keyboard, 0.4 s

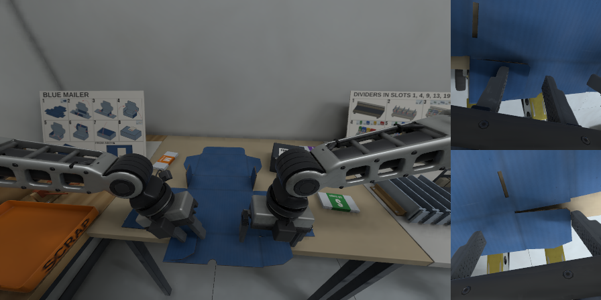R 100 370 181, -8 100 0, 100 8 -5, 110. L -82 372 190, 40 92 -2, 92 -40 -5, 45. Base. Camera 402, 0 55 83, 100 0 0

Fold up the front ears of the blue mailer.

R> a20 r43 i1 j14 x13
